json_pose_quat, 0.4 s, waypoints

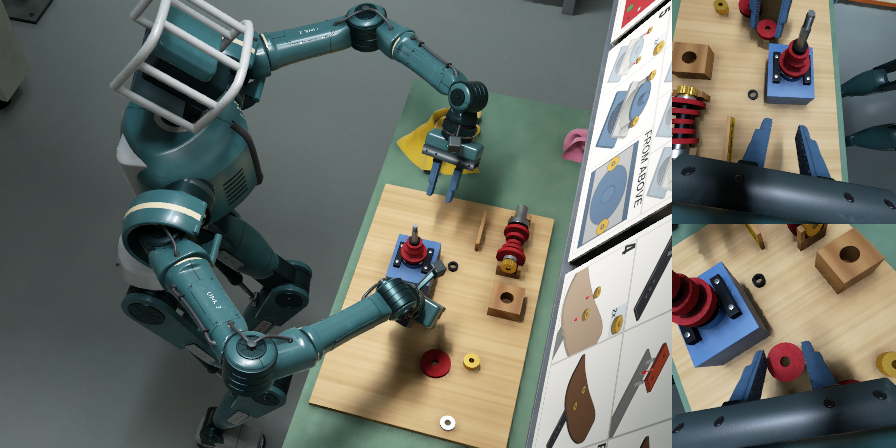R 518 -167 920, 25 48 -84, 88 -47 -1, 44. L 522 58 1003, -17 -52 -84, -95 32 0, 31. Base. Camera 558 -1147 2521, -13 58 -80, 99 16 -4
{"right": {"position": [0.518, -0.167, 0.920], "rotation": [0.148, -0.824, -0.492, -0.238], "gripper": 0.044}, "left": {"position": [0.522, 0.058, 1.003], "rotation": [0.232, 0.559, -0.779, 0.166], "gripper": 0.031}, "base": [0.000, 0.000, 0.000]}

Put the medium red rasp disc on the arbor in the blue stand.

{"right": {"position": [0.502, -0.112, 1.064], "rotation": [0.147, -0.824, -0.493, -0.238], "gripper": 0.035}}
